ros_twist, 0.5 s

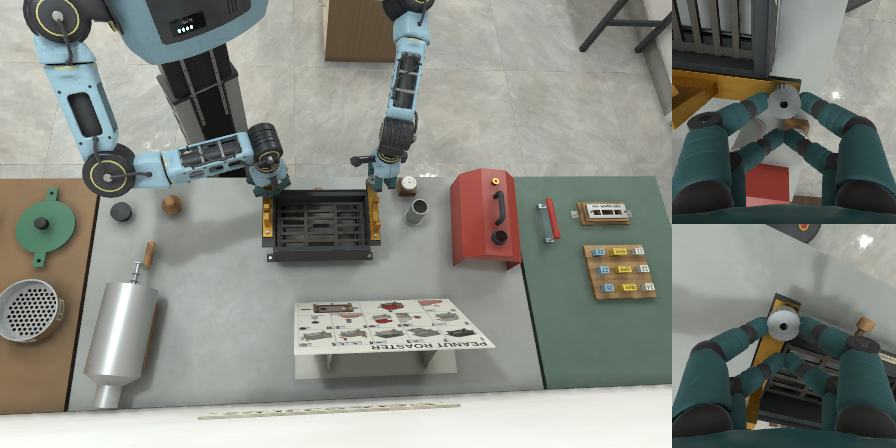R 340 -11 961, -1 0 -100, 16 99 0, 21, tips 18 -19 130, 19 18 131, -19 5 127, -19 -6 127. L 470 246 960, 1 -1 -100, -91 42 -1, 21, tips 19 18 131, 19 -19 131, -19 -6 127, -19 6 126. Base. Camera 802 -208 2026, -25 25 -93, 55 83 8

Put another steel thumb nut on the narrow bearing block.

right_twist: {linear: {x: -0.029, y: -0.026, z: 0.000}, angular: {x: -0.01, y: 0.00, z: -2.08}}
right_gripper: {position: 0.006}
right_thumb: {thumb_x: 0.000, thumb_y: 0.000, thumb_z: 0.000}
right_index: {index_x: 0.000, index_y: 0.000, index_z: 0.000}
right_middle: {middle_x: 0.000, middle_y: 0.000, middle_z: 0.000}
right_ring: {ring_x: 0.000, ring_y: 0.000, ring_z: 0.000}
left_twist: {linear: {x: 0.015, y: -0.033, z: 0.000}, angular: {x: 0.01, y: 0.00, z: -2.08}}
left_gripper: {position: 0.006}
left_thumb: {thumb_x: 0.000, thumb_y: 0.000, thumb_z: 0.000}
left_index: {index_x: 0.000, index_y: 0.000, index_z: 0.000}
left_middle: {middle_x: 0.000, middle_y: 0.000, middle_z: 0.000}
left_ring: {ring_x: 0.000, ring_y: 0.000, ring_z: 0.000}
cmd_vel: {linear: {x: 0.000, y: 0.000}, angular: {z: 0.000}}
